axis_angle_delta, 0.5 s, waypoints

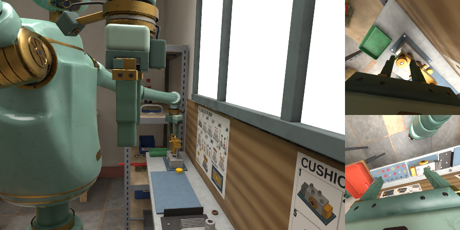R 276 -401 414, 0 0 -100, 0 100 0, 110. L 452 603 151, 1 0 -100, 54 -84 0, 41. Base. Camera 299 -715 480, 11 98 -16, 99 -10 3

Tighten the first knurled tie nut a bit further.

right position: 0.0 0.0 0.0
left position: -0.1 -0.1 2.1; rotation: -0.02 0.06 1.00 2.0
base: 0.0 0.0 0.0
